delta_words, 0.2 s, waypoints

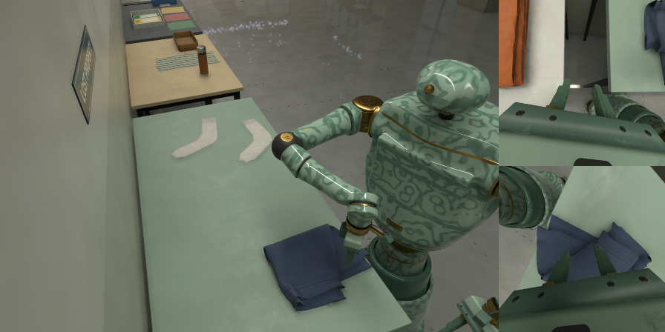R 283 865 633, 0 100 0, -43 0 -90, 44. L 461 860 366, -52 85 -6, -11 0 99, 41. Base. Camera 1791, -2 63 78, 100 3 0

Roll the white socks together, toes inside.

R right 0 tipaway 0 L right 1 B500499500
